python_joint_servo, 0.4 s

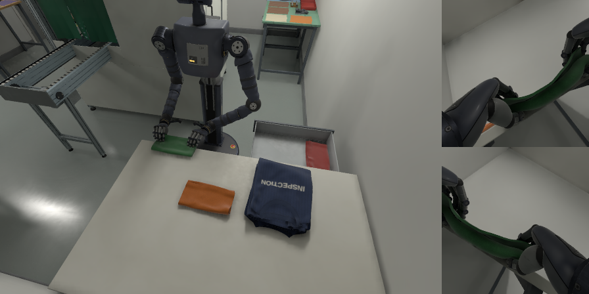R joints -20 1 -2 88 -23 38 22, 466 -142 831, 88 26 -39, 37 11 92, 15, tips 15 29 125, 21 60 126, 4 59 126, -13 60 122, -28 60 110. L joints 19 26 -85 84 -94 -72 126, 462 31 830, 90 -22 -39, -38 9 -92, 16, tips 16 -29 125, 21 -61 126, 4 -59 126, -12 -60 122, -28 -60 110. Torso joints 761. Base. Camera 1228 420 1767, -64 -17 -75, -25 97 -1
right.servo_j([-0.341, 0.009, -0.029, 1.535, -0.406, 0.671, 0.388])
right.gripper.move(0.015)
right.move_thumb(0.015, 0.029, 0.125)
right.move_index(0.021, 0.060, 0.126)
right.move_middle(0.004, 0.059, 0.126)
right.move_ring(-0.013, 0.060, 0.122)
right.move_little(-0.028, 0.060, 0.110)
left.servo_j([0.328, 0.447, -1.489, 1.464, -1.641, -1.256, 2.204])
left.gripper.move(0.016)
left.move_thumb(0.016, -0.029, 0.125)
left.move_index(0.021, -0.061, 0.126)
left.move_middle(0.004, -0.059, 0.126)
left.move_ring(-0.012, -0.060, 0.122)
left.move_little(-0.028, -0.060, 0.110)
torso.move(0.761)
base.move(0.000, 0.000, 0.000)

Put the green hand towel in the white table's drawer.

right.servo_j([-0.344, 0.010, -0.030, 1.541, -0.406, 0.667, 0.389])
right.gripper.move(0.000)
right.move_thumb(0.015, 0.033, 0.124)
right.move_index(0.021, 0.048, 0.125)
right.move_middle(0.004, 0.049, 0.125)
right.move_ring(-0.013, 0.050, 0.121)
right.move_little(-0.028, 0.050, 0.110)
left.servo_j([0.327, 0.449, -1.488, 1.471, -1.639, -1.254, 2.199])
left.gripper.move(0.000)
left.move_thumb(0.015, -0.036, 0.125)
left.move_index(0.021, -0.051, 0.125)
left.move_middle(0.004, -0.049, 0.125)
left.move_ring(-0.013, -0.053, 0.122)
left.move_little(-0.027, -0.050, 0.110)
